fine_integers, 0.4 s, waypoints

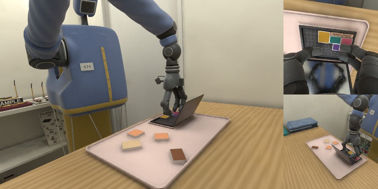R 538 191 36, -1 0 -100, -28 96 0, 48, tips 0 -36 161, 15 35 163, -15 34 163. Camera 1055 -328 260, -81 55 -18, 57 82 -7
53751,19055,3565,4362,-31049,-25,4761,0,-3570,16114,1517,3461,16305,-1517,3422,16324

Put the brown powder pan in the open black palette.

61726,6229,5798,10844,-29404,-91,5353,0,-3861,16306,1517,3821,16524,-1517,3774,16584
